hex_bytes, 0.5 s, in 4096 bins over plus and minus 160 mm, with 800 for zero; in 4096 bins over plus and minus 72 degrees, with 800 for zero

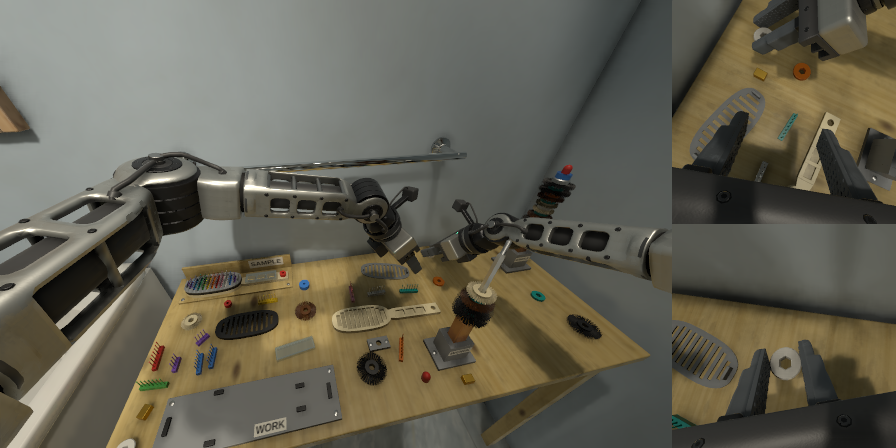R 263 433 486, -37 74 56, 83 0 56, 28. L 159 369 391, 51 83 22, 40 0 -92, 65. Base. Camera 1246, 0 58 82, 100 0 0

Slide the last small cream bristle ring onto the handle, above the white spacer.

85E6492609208086C8CA757B7076A79377EC62A68F800800800
